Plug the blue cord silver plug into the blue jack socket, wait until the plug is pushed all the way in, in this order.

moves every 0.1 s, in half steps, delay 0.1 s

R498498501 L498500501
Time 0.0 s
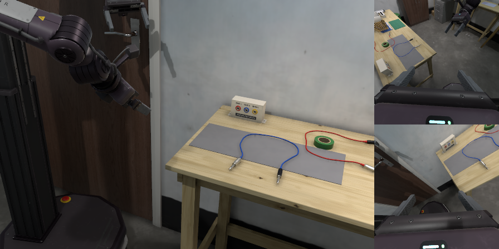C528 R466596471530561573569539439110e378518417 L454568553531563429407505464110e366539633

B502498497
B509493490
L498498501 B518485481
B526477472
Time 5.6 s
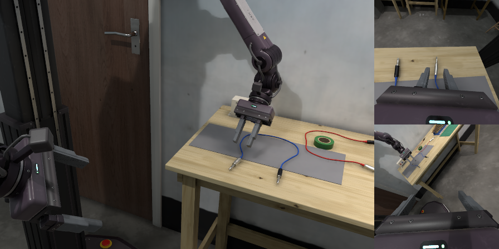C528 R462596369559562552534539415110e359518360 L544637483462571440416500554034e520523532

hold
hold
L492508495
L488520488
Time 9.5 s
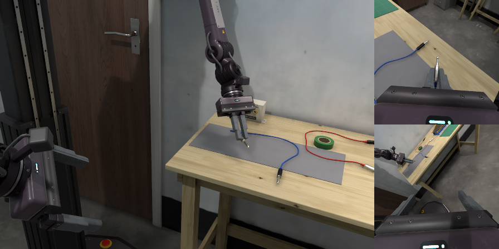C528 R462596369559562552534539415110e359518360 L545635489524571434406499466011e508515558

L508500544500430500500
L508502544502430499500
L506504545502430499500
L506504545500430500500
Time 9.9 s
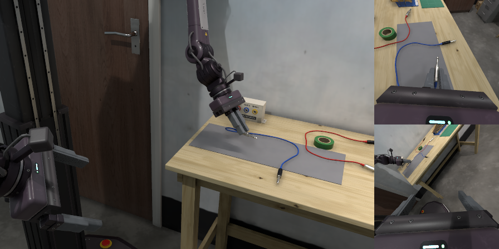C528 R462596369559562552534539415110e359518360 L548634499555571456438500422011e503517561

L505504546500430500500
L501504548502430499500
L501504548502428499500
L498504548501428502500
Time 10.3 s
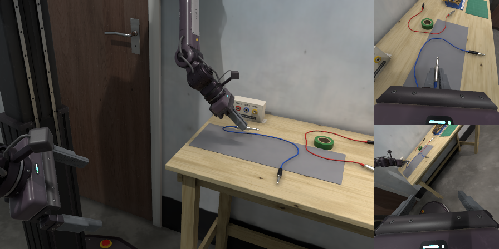C528 R462596369559562552534539415110e359518360 L550635509570571491487499401011e500522560

L496504547501430502500
L497502546502430499500
L496504547503430501500
L495504545501430502500
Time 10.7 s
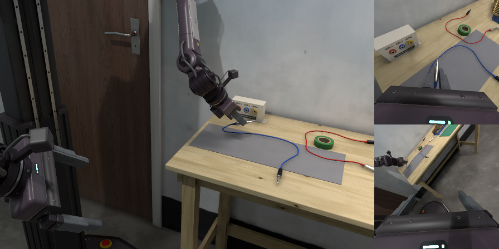C528 R462596369559562552534539415110e359518360 L550636520564571529542499409011e496528558

L495504545500430500500
L496504547500434500500
L499508549500448500500
L504512549500464500500
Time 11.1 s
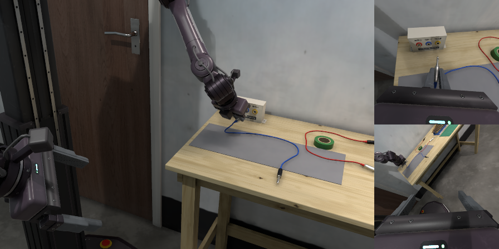C528 R462596369559562552534539415110e359518360 L549637530540571557582500443011e486539554

L507510538500480500500
L508508525
L506504513
hold
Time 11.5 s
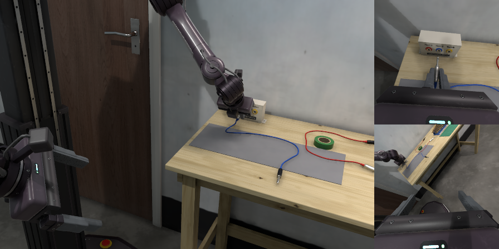C528 R462596369559562552534539415110e359518360 L550639538529571564591500458011e483543551

hold
hold
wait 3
L500500500
hold
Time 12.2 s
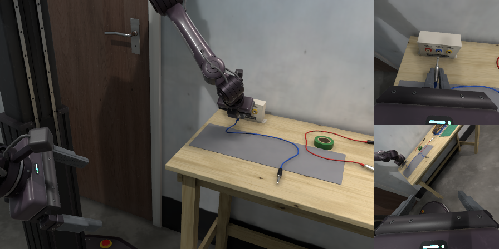C528 R462596369559562552534539415110e359518360 L551639539529571564591500458011e483543551

hold
L498498501
L499498503
L503500510500498500500
L508500516498496501500
L508500516
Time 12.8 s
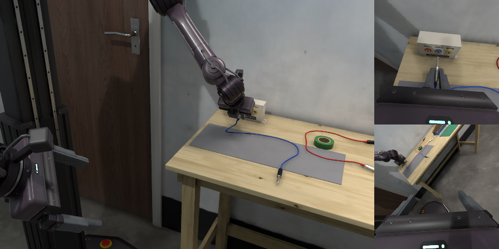C528 R462596369559561552534539415110e359518360 L551640539529571564591500459011e483543550

L505500516
L505498516
L506498517
L507500519
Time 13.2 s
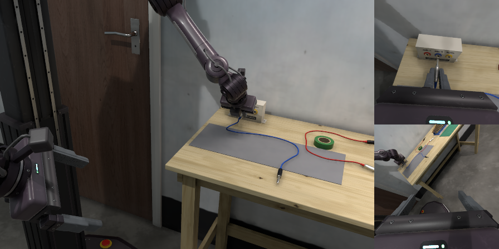C528 R462596369559562552534539415110e359518360 L553640543528572564592500460011e482543551

L508498521
L508498521
L510498524
L511498526
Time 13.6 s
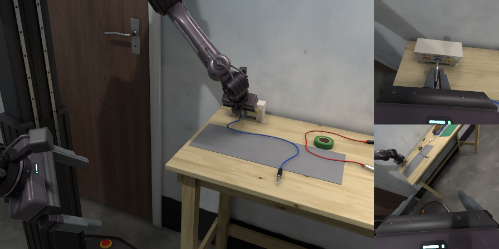C528 R462596369559561552534539415110e359518360 L555640546528572563591500460011e482542552

L512498528
L512498528
L512498528
hold
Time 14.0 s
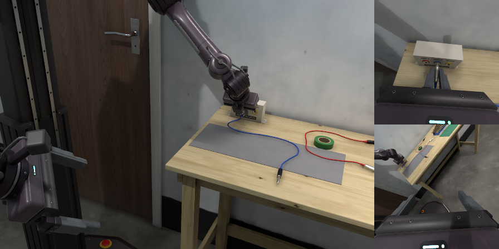C528 R462596368560561552534539415110e359518360 L556640548528573563591500459011e482542552

L507498515
L501498506
L497498499
L497498499
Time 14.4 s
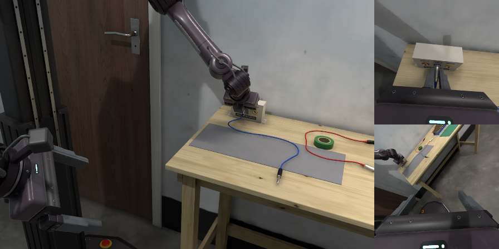C528 R462596369559561552534539415110e359518360 L556640549528572563591500459011e482542552

L497498499
hold
hold
L497498499502500499527
hold
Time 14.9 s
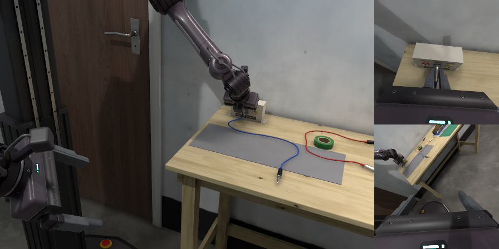C528 R462596369559562552534539415110e359518360 L556640549528572563591500460011e482542552

hold
hold
hold
hold
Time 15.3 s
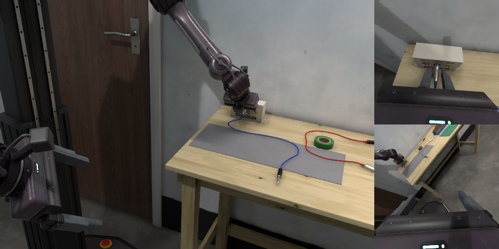C528 R462596369559562552534539415110e359518360 L556640549528572564591500459031e483542552

hold
hold
L497494499
L494482494
L492468486
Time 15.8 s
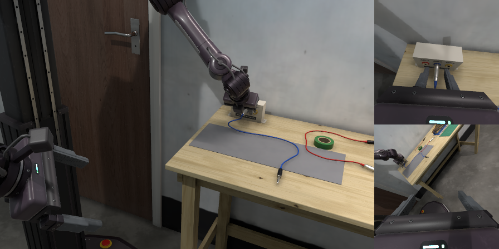C528 R462596369559562552534539415110e359518360 L556639549528571564591500460038e482541553

L486458480
L476448475
L464440468
L454438462
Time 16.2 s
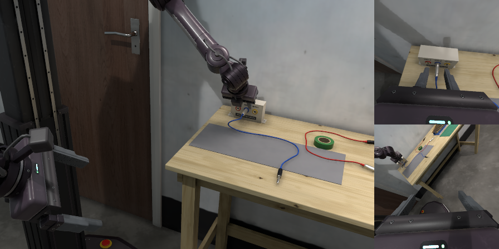C528 R462596369559561552534539415110e359518360 L553630544528572564591500459038e480539557

L448442461
L450448464500498500500
L459456471
L469468479
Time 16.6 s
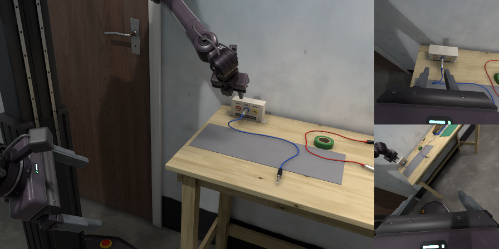C528 R462596369559561552534539415110e359518360 L542617536528572564591500460038e477535562

L477480486
L486488492
L495494499
hold
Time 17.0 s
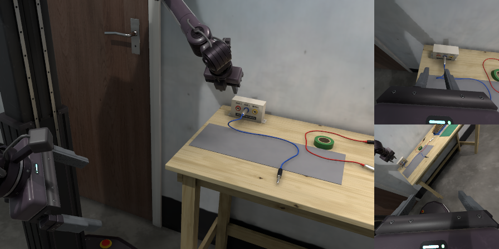C528 R462596369559561552534539415110e359518360 L537612532528572564592500460038e477533564

hold
hold
hold
hold
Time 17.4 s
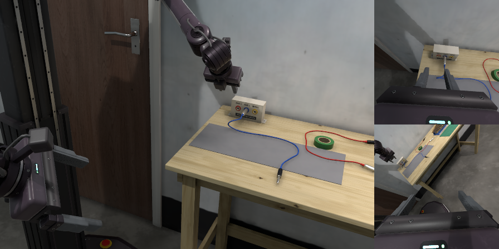C528 R462596369559561552534539415110e359518360 L537612532528572564592500460038e477533564

hold
hold
hold
hold
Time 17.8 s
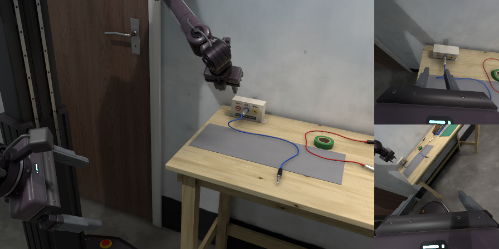C528 R462596369559561552534539415110e359518360 L537612532528572564592500460038e477533564

hold
hold
hold
hold
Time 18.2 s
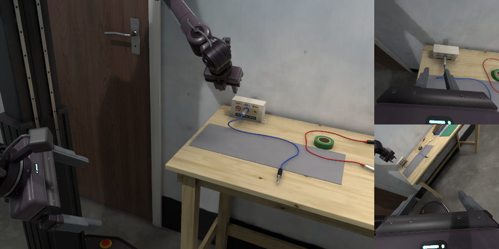C528 R462596369559562552534539415110e359518360 L537612532528572564592500460038e476533564

hold
hold
hold
hold
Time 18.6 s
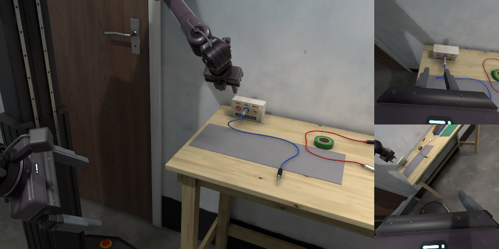C528 R462596369559562552534539415110e359518360 L537612532528572564592500460038e476533564

done
